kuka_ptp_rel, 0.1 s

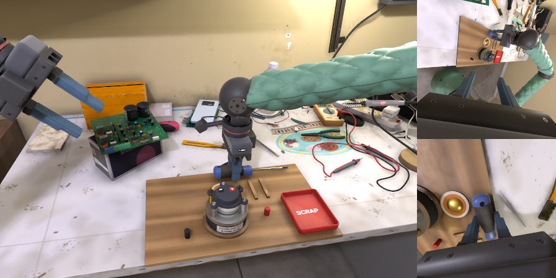R joints 112 48 -120 103 101 -74 -19, 784 -283 787, -1 0 -100, 93 -37 -1, 33. L joints 111 38 -100 92 -34 70 26, 774 31 1042, -26 -66 -71, -25 -66 71, 50. Torso joints 452. Camera 342 65 1261, 71 -43 -56, -52 -86 1

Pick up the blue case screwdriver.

R: PTP_REL {A1 0.30, A2 0.79, A3 0.92, A4 0.48, A5 0.40, A6 0.38, A7 -0.13}
R: GRIP(0.1)
